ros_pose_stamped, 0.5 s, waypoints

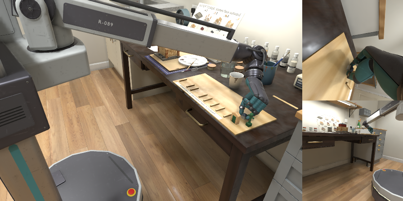R 524 -500 782, -57 15 -81, -25 -97 0, 4, tips 15 31 122, 16 63 122, 6 36 87, -9 31 78, -19 32 70. Base. Camera -150 -777 1267, 53 65 -54, 77 -64 -2
pose: {position: {x: 0.5236, y: -0.5005, z: 0.7819}, orientation: {x: -0.944, y: 0.122, z: 0.305, w: 0.041}}
gripper: {position: 0.0037}
thumb: {thumb_x: 0.0152, thumb_y: 0.0306, thumb_z: 0.1219}
index: {index_x: 0.0162, index_y: 0.0627, index_z: 0.1221}
middle: {middle_x: 0.0059, middle_y: 0.0361, middle_z: 0.0868}
ring: {ring_x: -0.0086, ring_y: 0.0311, ring_z: 0.0783}
little: {little_x: -0.0185, little_y: 0.0318, little_z: 0.0705}
base: {forward: 0.0000, left: 0.0000, turn_left: 0.000}

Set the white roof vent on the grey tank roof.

pose: {position: {x: 0.5235, y: -0.5005, z: 0.7820}, orientation: {x: -0.944, y: 0.123, z: 0.305, w: 0.042}}
gripper: {position: 0.0000}
thumb: {thumb_x: 0.0152, thumb_y: 0.0362, thumb_z: 0.1207}
index: {index_x: 0.0160, index_y: 0.0600, index_z: 0.1220}
middle: {middle_x: 0.0059, middle_y: 0.0355, middle_z: 0.0853}
ring: {ring_x: -0.0086, ring_y: 0.0305, ring_z: 0.0766}
little: {little_x: -0.0178, little_y: 0.0319, little_z: 0.0697}
base: {forward: 0.0001, left: 0.0002, turn_left: 0.000}
